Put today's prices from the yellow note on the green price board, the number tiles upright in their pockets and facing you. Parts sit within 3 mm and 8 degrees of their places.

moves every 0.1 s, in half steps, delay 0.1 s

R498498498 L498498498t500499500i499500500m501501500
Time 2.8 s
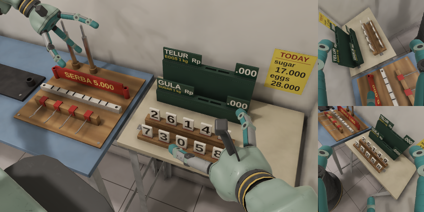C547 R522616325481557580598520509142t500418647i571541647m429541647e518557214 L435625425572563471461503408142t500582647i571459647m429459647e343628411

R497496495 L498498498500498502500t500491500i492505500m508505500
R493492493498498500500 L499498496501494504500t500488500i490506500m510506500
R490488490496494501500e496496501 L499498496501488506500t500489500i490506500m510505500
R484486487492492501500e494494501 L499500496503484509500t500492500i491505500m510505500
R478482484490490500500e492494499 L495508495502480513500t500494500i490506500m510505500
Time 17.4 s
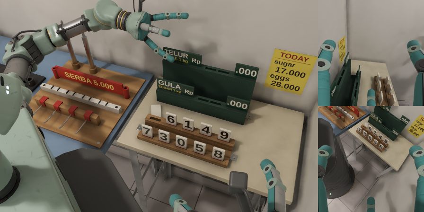C547 R522605292491567574598521493142t500418647i571541647m429541647e492558188 L505626433590509457471437428142t500580648i569461649m430460648e388635433

L494502499496498499500t500488499i494503499m507503499
L490510498488494500500t500485500i489505500m511506500
L484520499479490503500i490505500m511505500
L482524497473486504500t500493500i491505500m510506500
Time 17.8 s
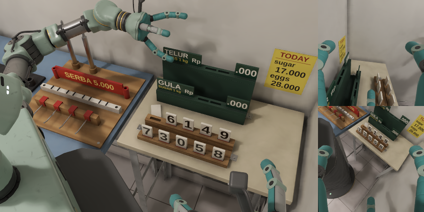C547 R523605292491567574598521493142t500418647i571541647m429541647e492558188 L505626433590508458472436429131t500572647i565463647m435463647e387635433

L480526497469482505500t500496500i491505500m510506500
L481526495464480506500t500496500i491505500m510506500
L483520495462478506500t500495500i491505500m510506500
L487516496461478505500t500494500i491505500m510506500
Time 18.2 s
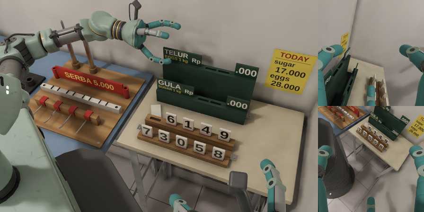C547 R522605292491567574598521493142t500418647i571541647m429541647e492558188 L502631433594504465481423439108t500564647i554469647m447470647e380635430

L489512494461476505500t500493500i490505500m510506500
L491508494461476505500t500492500i490505500m510506498
L493504493460476507500t500492500i490506497m510506494
L495500493460478507500t500492500i490506493m510505491
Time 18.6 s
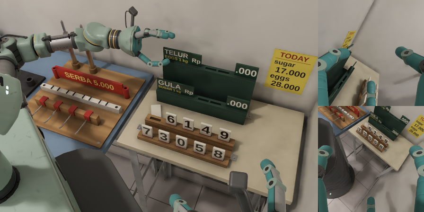C547 R522605292491567574598521493142t500418647i571541647m429541647e492558188 L500634433598500478491410457085t500556647i543475647m459477646e374633428

L497500493462478508500t500492500i491505491m505503494
L497500493462478508500t500489495i496503494m503501496
L497500495462476508500t500488491i498501496
L497502495460476507500t500494498i496502498m504502498
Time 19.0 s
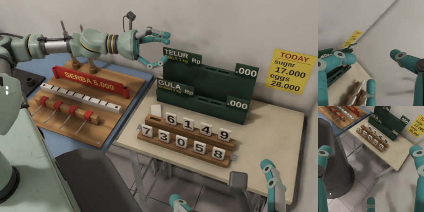C547 R522605292491567574598521493142t500418647i571541647m429541647e492558188 L500634433600501491499402478062t500545646i532482639m468482638e371630428

L497504495460476507500t500491501i488507495m512507495
L494504497460478509500t500499498i501500500m499500500
L494504497462478510500t500495496i497502499m502502499
L494506499464478510500t500502496i506497501m494497501
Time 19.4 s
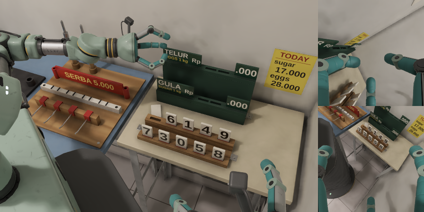C547 R522605292491567574598521493142t500418647i571541647m429541647e492558188 L499635433600506505506400502044t500534643i525486635m476486635e371627428

L492510499466478510500t500501497i504497501m496497501
L492510499466478510500
L490512498465478512500t500501499
L490514500465478512500
